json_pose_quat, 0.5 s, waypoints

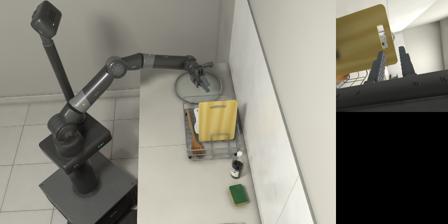R 519 614 290, 91 -40 10, -8 8 99, 30. Camera 1271 -373 1630, -46 43 -78, 73 68 -6
{"arm": {"position": [0.519, 0.614, 0.290], "rotation": [0.631, 0.554, 0.376, 0.392], "gripper": 0.030}}

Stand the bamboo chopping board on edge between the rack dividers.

{"done": true}
